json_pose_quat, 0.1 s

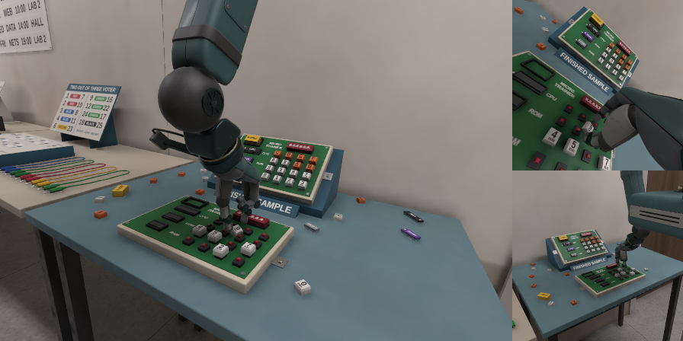R 398 -12 53, -1 2 -100, 99 -10 -2, 14, tips 15 26 125, 15 67 126, 7 44 74. Base. Camera 63 -249 272, 82 50 -29, 53 -85 5
{"arm": {"position": [0.398, -0.012, 0.053], "rotation": [0.011, -0.743, -0.670, 0.000], "gripper": 0.014, "thumb": [0.015, 0.026, 0.125], "index": [0.015, 0.067, 0.126], "middle": [0.007, 0.044, 0.074]}, "base": [0.000, 0.000, 0.000]}

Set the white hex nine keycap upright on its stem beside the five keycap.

{"arm": {"position": [0.398, -0.012, 0.042], "rotation": [0.022, -0.759, -0.650, -0.012], "thumb": [0.015, 0.027, 0.125], "middle": [0.007, 0.044, 0.073]}}
